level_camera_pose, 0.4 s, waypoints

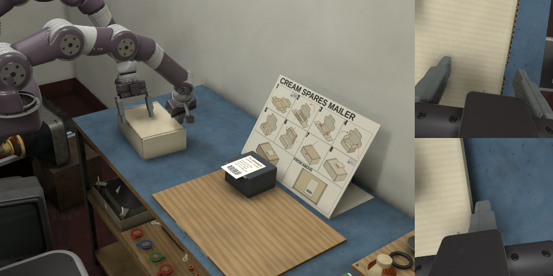R -93 838 1573, -11 87 48, 86 -16 48, 0. L -239 815 1548, 19 91 -37, -89 0 -46, 93. Base. Camera 1673, 0 50 86, 100 -1 0
R477709643489587548586484548000 L440704637519591463411500454093 B500500500

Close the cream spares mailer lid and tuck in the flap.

L440705637518591462411499454092
